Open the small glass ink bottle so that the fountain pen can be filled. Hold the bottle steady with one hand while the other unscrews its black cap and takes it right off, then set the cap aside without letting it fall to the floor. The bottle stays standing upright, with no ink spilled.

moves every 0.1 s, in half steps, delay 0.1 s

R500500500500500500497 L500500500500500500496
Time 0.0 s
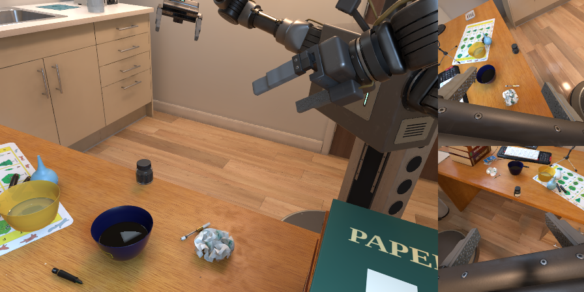C531 R471554512498558418403480489110e518544601 L525550375433560544573543553110e623539328

R500506493500502500500 L496500502498500499500
R501516481498504499495 L490502508496502499493
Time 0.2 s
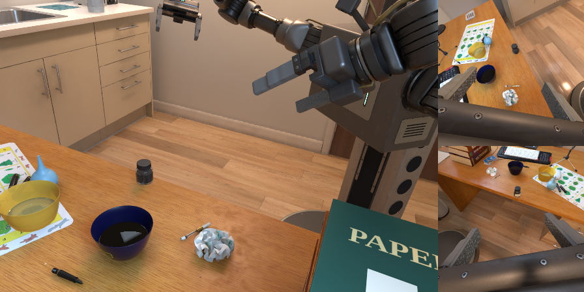C531 R471554512497558418403480489107e518544601 L525550375433560544573543553110e623539328

R500532461497508498500 L476508518491506499500
R500550440496512495497 L461514529485508497496
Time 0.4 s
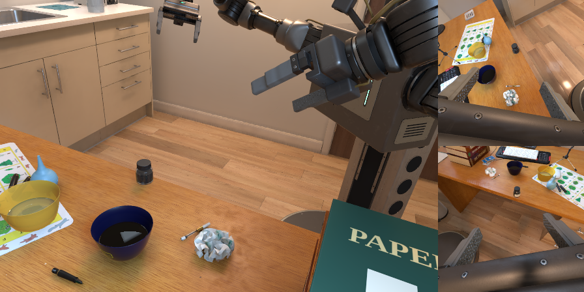C531 R471556511497557418402481490103e518545601 L524550375433560544574543552103e622538328

R500564425494516494500 L450520539480512494500
R500570418494518494496 L442524543477514494496
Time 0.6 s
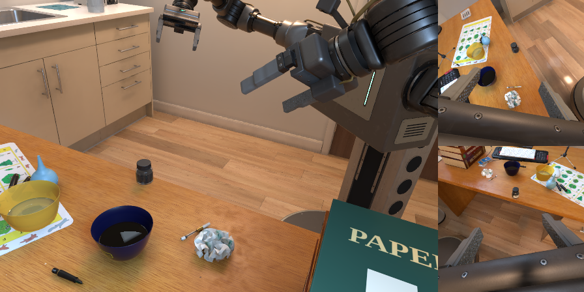C531 R471561505494557418402482495100e517548601 L520552378435563543576545548099e617537330

R499570415493518496500 L437528547476516493500
R499570415493518496497 L438532545476516493497
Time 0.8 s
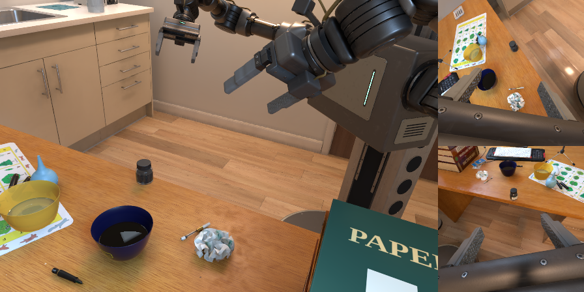C531 R471570494489555417401485503096e515553599 L512555384440569540580547538095e608533333

R499570415493518496500 L441538545476516493500
R498572414494518494496 L445542543477516494496
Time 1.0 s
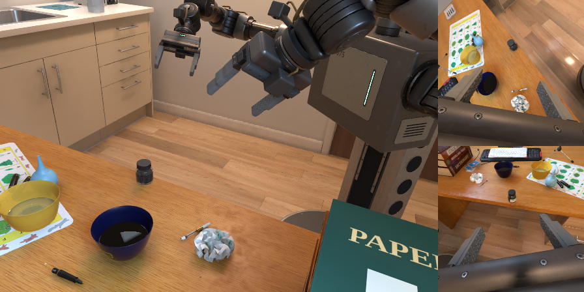C531 R471577485485553417401486509093e512557595 L506558388444574537583548529092e599530337

R498572414494518494500 L446548541477518494500
R498572414493518496497 L448552538478518493496
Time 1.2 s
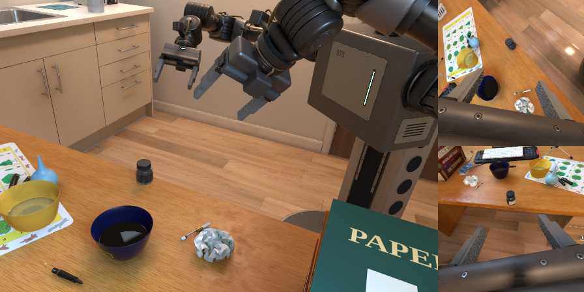C531 R470584476481552417402489516089e509562591 L500563393448578534586548519088e591528342

R496572413493518496500e474546439 L452558535478520493500
R495572415494518494497 L456564533478520493497
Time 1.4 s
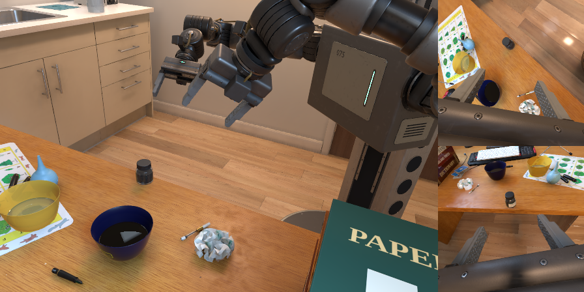C531 R470592467476550417403491522086e506567585 L495569397453582531588547510084e583527348

R492570415494518494500 L464570529480520491500
R491572412493518496496 L469574525480520491496
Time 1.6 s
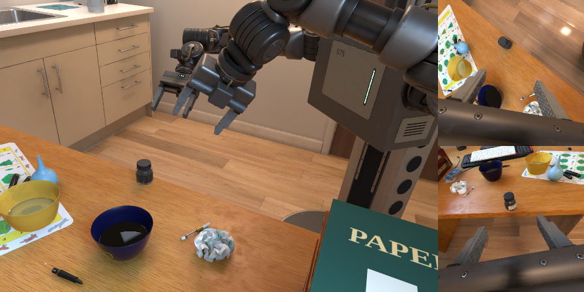C531 R470599458472549418404494528083e503571578 L490576400458586528590544499081e576526353

R488568417495518497500 L475570519482518491500
R486566421496518495500 L480564515484516492500
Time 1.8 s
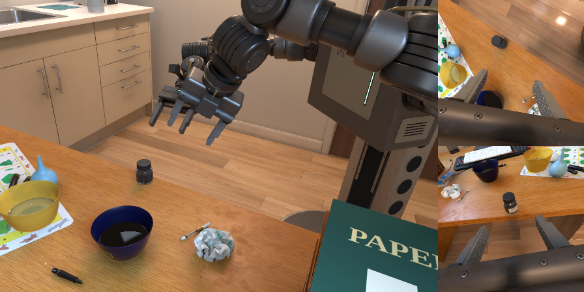C531 R469607449468548418406497534079e501578570 L487584403463589525591541490077e570527358

R484554434495514497500 L489552509487512494500
R487538455497510498500 L492534504492508497500
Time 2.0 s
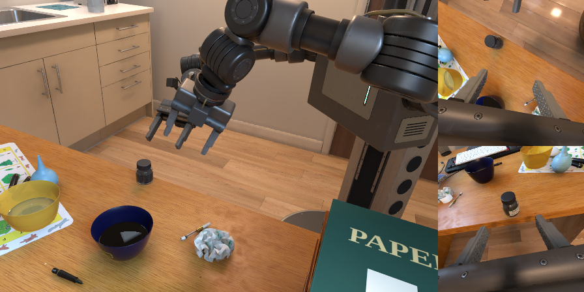C531 R467613441464548420408499540079e500583561 L485590404467592522591537482077e565529363

R491520477 L498516503496506499500
R497506491 L502506501498502499500
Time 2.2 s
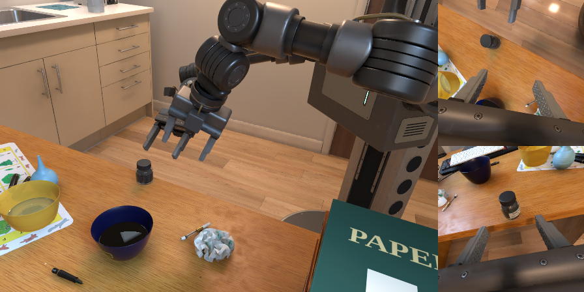C531 R466617437463547420410500543079e500587556 L485593404468593521591536479077e563530365

hold
L500500500
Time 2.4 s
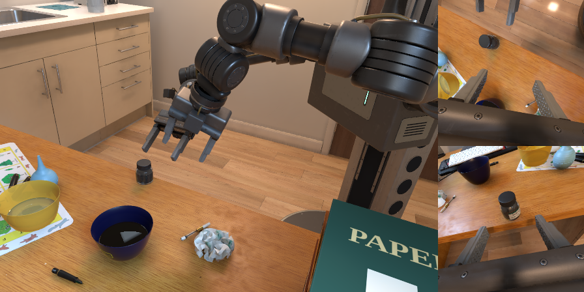C531 R465617437462547420410500543079e500587555 L485594404469593521591535478077e562530365

hold
R499500497499502502485
R493506488493502503500
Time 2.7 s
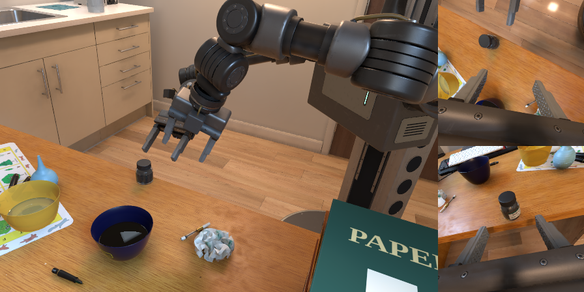C531 R465617437462547420410500543079e500588555 L485594404469593521591535479077e562530365

R487516472489500505500
R476526453483500508500
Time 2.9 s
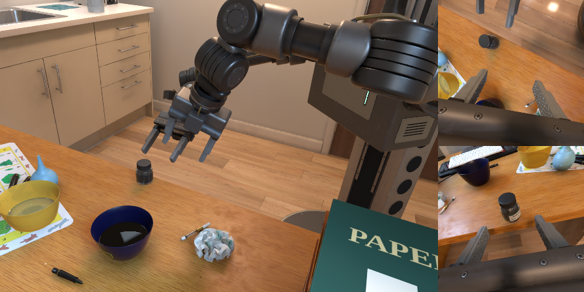C531 R465618435461544419410500544070e501589554 L485594404469593521591535479077e562530365

R472528441478500512500
R473524443478500512500
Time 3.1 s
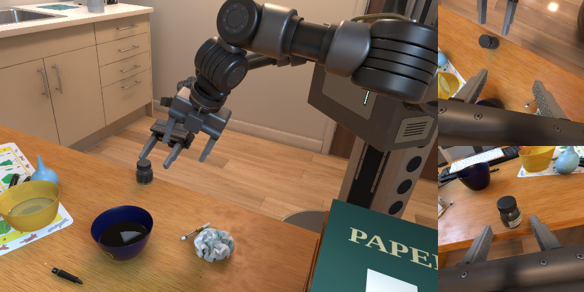C531 R463620431460540417410500544064e502593551 L485594405469593521591535479077e562530365

R478514454482500509500
R485506468488500507500
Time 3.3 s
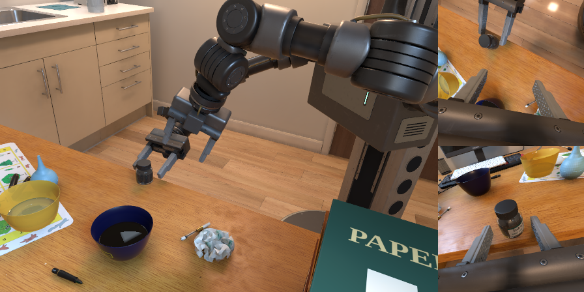C531 R459623424459530414410500543064e503599546 L485594404469593521591535479077e562530365

R491504482493500503460
R494502491497500501460
